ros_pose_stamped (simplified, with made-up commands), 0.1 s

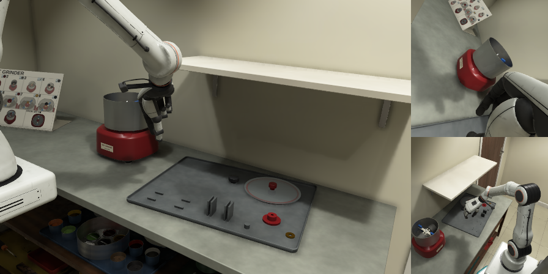R 521 -145 1007, 19 -7 -98, 53 85 4, 20, tips 21 37 177, 22 96 178, 8 61 105, -14 57 93, -31 55 85. Base. Camera -279 -826 1355, 81 49 -32, 54 -84 5
pose: {position: {x: 0.5207, y: -0.1455, z: 1.0070}, orientation: {x: 0.276, y: 0.956, z: -0.007, w: 0.100}}
gripper: {position: 0.0202}
thumb: {thumb_x: 0.0214, thumb_y: 0.0373, thumb_z: 0.1765}
index: {index_x: 0.0219, index_y: 0.0962, index_z: 0.1781}
middle: {middle_x: 0.0085, middle_y: 0.0614, middle_z: 0.1049}
ring: {ring_x: -0.0140, ring_y: 0.0573, ring_z: 0.0934}
little: {little_x: -0.0305, little_y: 0.0554, little_z: 0.0849}
base: {forward: 0.0000, left: 0.0000, turn_left: 0.000}

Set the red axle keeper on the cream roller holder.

pose: {position: {x: 0.5229, y: -0.1978, z: 0.9842}, orientation: {x: 0.314, y: 0.946, z: -0.010, w: 0.086}}
gripper: {position: 0.0198}
thumb: {thumb_x: 0.0215, thumb_y: 0.0370, thumb_z: 0.1765}
index: {index_x: 0.0220, index_y: 0.0953, index_z: 0.1778}
middle: {middle_x: 0.0083, middle_y: 0.0616, middle_z: 0.1052}
ring: {ring_x: -0.0140, ring_y: 0.0574, ring_z: 0.0927}
little: {little_x: -0.0303, little_y: 0.0554, little_z: 0.0850}
base: {forward: -0.0001, left: -0.0001, turn_left: 0.000}
